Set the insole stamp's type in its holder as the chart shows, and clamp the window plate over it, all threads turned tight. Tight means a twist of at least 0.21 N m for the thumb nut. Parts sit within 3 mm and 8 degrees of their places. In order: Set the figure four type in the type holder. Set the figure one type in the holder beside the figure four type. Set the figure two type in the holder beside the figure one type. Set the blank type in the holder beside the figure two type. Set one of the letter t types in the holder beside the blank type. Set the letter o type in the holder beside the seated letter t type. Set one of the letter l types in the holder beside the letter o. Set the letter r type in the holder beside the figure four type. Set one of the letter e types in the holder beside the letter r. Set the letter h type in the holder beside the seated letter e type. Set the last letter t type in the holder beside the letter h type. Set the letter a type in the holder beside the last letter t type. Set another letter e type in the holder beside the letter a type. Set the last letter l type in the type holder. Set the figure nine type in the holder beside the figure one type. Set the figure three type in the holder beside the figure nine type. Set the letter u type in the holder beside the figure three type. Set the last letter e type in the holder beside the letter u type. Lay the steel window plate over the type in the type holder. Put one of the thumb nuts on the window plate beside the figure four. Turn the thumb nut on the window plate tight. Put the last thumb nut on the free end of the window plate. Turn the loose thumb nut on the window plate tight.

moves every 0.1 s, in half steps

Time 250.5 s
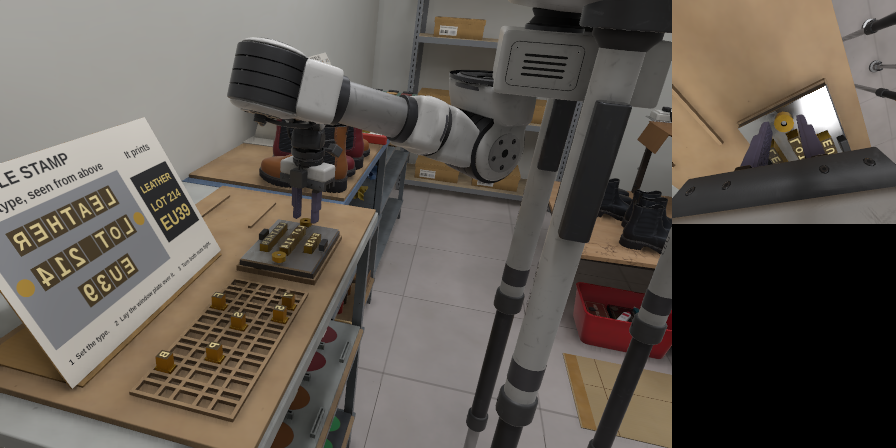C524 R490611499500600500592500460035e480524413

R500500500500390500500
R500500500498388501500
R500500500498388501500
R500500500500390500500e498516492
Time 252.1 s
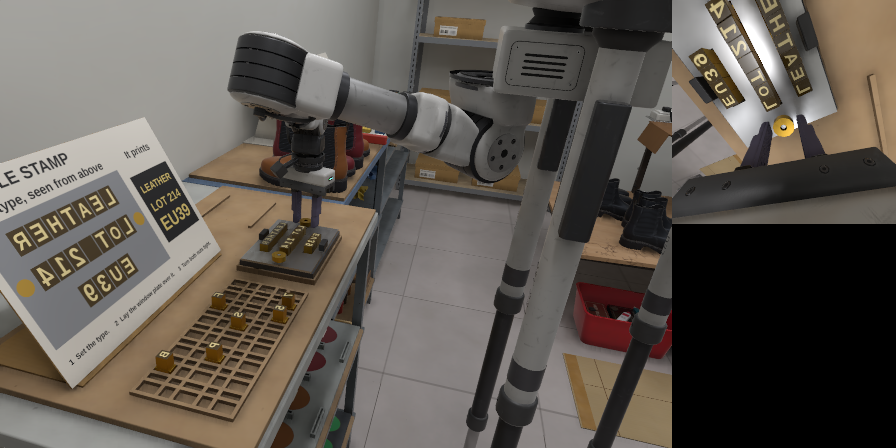C524 R490613499500600500410500544035e480522415

hold
hold
R500500500500500500500
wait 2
R500500500500524500500
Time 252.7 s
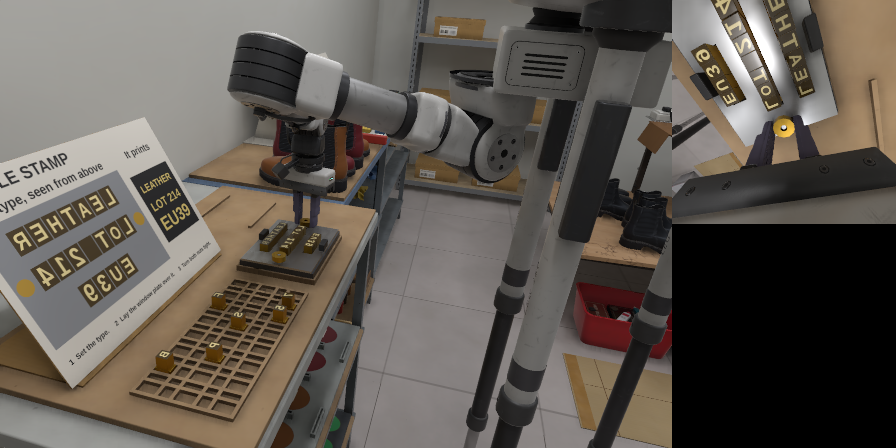C524 R490614499500600500410500544027e480522415

R500500500500550500500
R500500500502578499500
R500500500502600499500
R500500500500610500500
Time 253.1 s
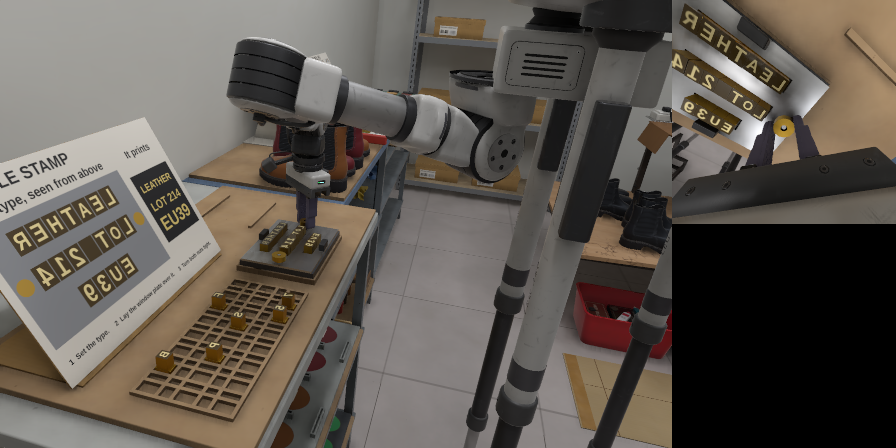C524 R491614499500600500454500589027e480524415

R500500500500612500500
R500500500502610499500
R500500500502610499500e498520494
R500500500500612500500
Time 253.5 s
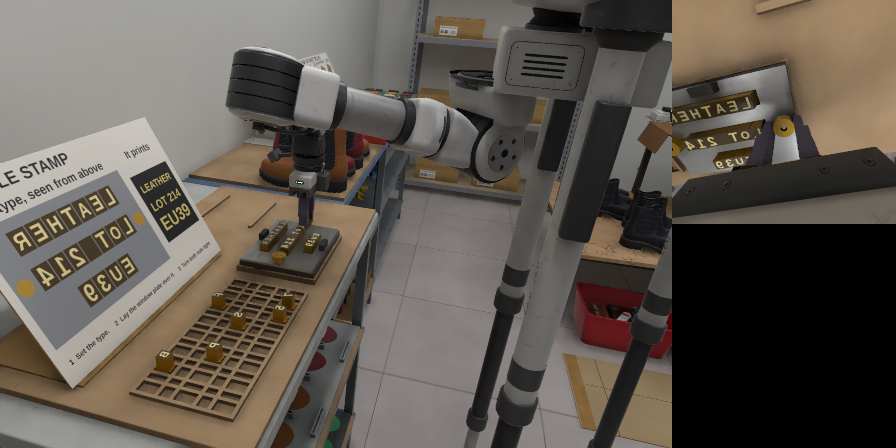C524 R491614499500600500524500597027e479527414

R500500500500612500500
R500500500501612498500
R500500500501612498500
R500500500500612500500
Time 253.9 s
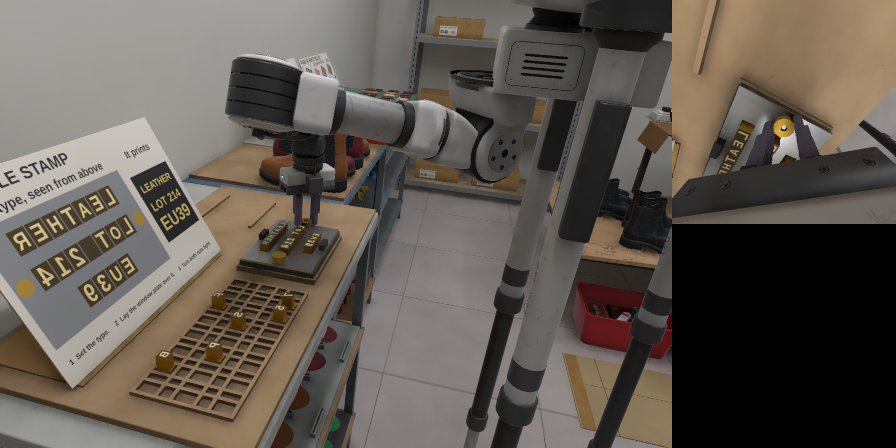C524 R490614499500600500593500537027e479529413

R501500502500610500500
R501500502501610498500
R500500500501612498500
R500500500500612500500
